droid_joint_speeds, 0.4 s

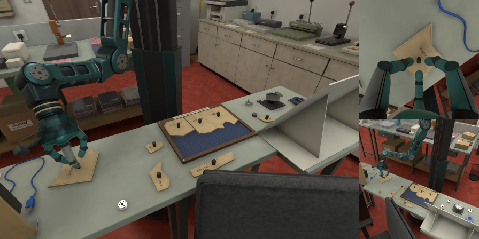R joints 8 15 90 35 -85 121, 502 2 45, 0 0 -100, -58 -81 0, 29, tips 0 -23 152, 20 12 152, -20 11 152. Torso joints 777. Base. Camera 750 432 463, -75 -28 -60, -33 94 -3

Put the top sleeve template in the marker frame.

[0.00, -0.01, -0.04, 0.00, 0.05, -0.03, 0.86, 0.000, 0.010, 0.000, -0.010, -0.006, 0.000, 0.010, -0.005, 0.000, 0.000, 0.000, 0.000, 0.000]
